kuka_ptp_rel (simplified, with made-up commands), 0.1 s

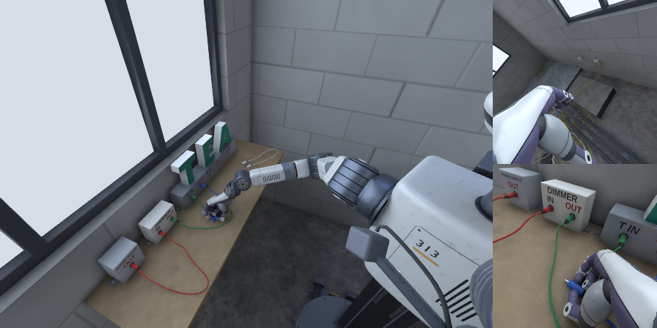R joints -50 35 47 98 72 -37 18, 271 -623 796, 35 31 -88, 64 -77 -1, 5, tips 18 31 106, 18 59 107, 7 44 74, -10 40 66, -22 40 59. L joints 119 19 -80 108 85 -100 88, 451 -13 1243, 0 0 -100, -100 0 0, 96, tips 15 12 123, 21 -106 124, 4 -106 125, -13 -107 122, -28 -104 102. Torso joints 715. Base. Camera 517 -78 1593, -47 -61 -64, -79 61 0

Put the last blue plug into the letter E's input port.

R: PTP_REL {A1 -0.35, A2 0.05, A3 0.48, A4 0.61, A5 -0.19, A6 -0.36, A7 0.59}
R: GRIP(0.0)
R: SET_thumb({thumb_x 1.0, thumb_y 6.0, thumb_z -3.3})
R: SET_index({index_x 1.2, index_y -6.1, index_z -3.3})
